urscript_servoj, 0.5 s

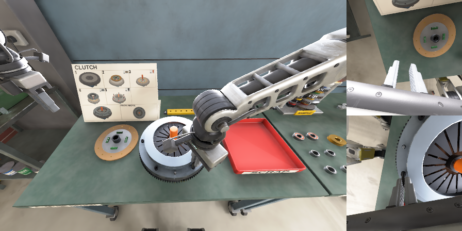R joints 111 26 -114 133 -85 66 -19, 275 -71 138, 0 0 -100, 85 52 0, 5. L joints 83 73 -68 95 -90 106 1, 419 419 232, -1 -1 -100, -34 -94 1, 24. Torso joints 464. Base. Head 0 45. Camera 121 0 490, 71 0 -71, 0 -100 0
servoj([1.9378, 0.4509, -1.9934, 2.3155, -1.4872, 1.1588, -0.3402]) # right
rq_move(243) # right
servoj([1.4515, 1.2741, -1.1841, 1.6501, -1.5763, 1.8501, 0.0224]) # left
rq_move(200) # left
set_torso([0.464])
set_base([0.000, 0.000, 0.0000])
set_head([0.0013, 0.7859])

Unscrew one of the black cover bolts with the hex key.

servoj([1.9291, 0.4498, -1.9925, 2.3144, -1.4975, 1.1656, -0.4588]) # right
rq_move(254) # right
servoj([1.4520, 1.2731, -1.1840, 1.6495, -1.5764, 1.8510, 0.0227]) # left
set_base([0.000, 0.000, -0.0001])
